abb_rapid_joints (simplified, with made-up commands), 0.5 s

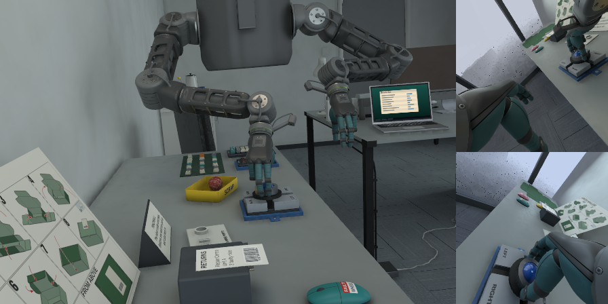R joints 54 17 -82 82 18 -78 89, 577 -29 61, 1 0 -100, 96 -29 1, 51, tips 11 5 124, 24 71 125, 6 72 125, -10 43 56. L joints 7 61 -39 136 16 -73 62, 401 223 132, 1 0 -100, -100 -1 -1, 88, tips 15 5 124, 24 -98 125, 6 -99 125, -10 -40 66. Torso joints 434. Base. Camera 1637 -165 391, -98 4 -21, 6 100 -8
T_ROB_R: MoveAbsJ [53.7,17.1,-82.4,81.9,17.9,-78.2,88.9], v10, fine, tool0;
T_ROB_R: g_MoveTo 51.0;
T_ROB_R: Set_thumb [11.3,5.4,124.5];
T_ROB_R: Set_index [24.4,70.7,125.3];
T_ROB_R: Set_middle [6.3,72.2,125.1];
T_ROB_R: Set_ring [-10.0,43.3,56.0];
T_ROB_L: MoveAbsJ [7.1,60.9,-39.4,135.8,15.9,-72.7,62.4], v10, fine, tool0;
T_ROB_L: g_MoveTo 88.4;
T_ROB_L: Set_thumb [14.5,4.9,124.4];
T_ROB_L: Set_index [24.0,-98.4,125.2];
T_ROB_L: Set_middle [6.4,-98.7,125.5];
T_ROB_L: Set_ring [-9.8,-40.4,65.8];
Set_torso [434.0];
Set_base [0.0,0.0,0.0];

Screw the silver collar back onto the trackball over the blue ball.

T_ROB_R: MoveAbsJ [51.4,8.1,-78.1,72.8,15.5,-92.0,103.5], v80, fine, tool0;
T_ROB_R: g_MoveTo 36.0;
T_ROB_R: Set_thumb [22.5,32.6,122.5];
T_ROB_R: Set_index [21.9,56.6,121.8];
T_ROB_R: Set_middle [5.8,56.6,119.9];
T_ROB_R: Set_ring [-10.0,43.4,56.1];
T_ROB_L: MoveAbsJ [6.8,61.5,-39.1,136.0,16.1,-72.4,62.6], v10, fine, tool0;
T_ROB_L: g_MoveTo 88.3;
T_ROB_L: Set_thumb [14.6,4.8,124.4];
T_ROB_L: Set_index [23.9,-99.1,125.2];
T_ROB_L: Set_middle [6.3,-99.7,125.4];
T_ROB_L: Set_ring [-9.8,-40.4,65.9];
Set_base [0.0,0.1,0.0];
